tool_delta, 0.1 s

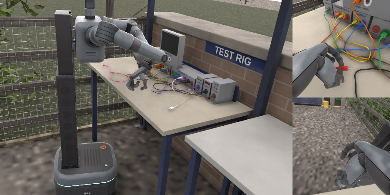R -8 577 1364, 15 88 -45, -99 15 -4, 18, tips 17 23 108, 26 71 109, 6 44 75, -13 40 67. L 74 684 1887, 46 88 -12, 14 -20 -97, 0, tips 13 -36 108, 25 -54 110, 6 -45 64, -14 -43 57. Base. Camera 1568, 3 41 91, 100 -7 0

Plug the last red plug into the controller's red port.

R500500500500500500501t500500500i500500500m500500500r500500500 L482515500491494519501t505489495i499511493m500500499r500500500 B500500500
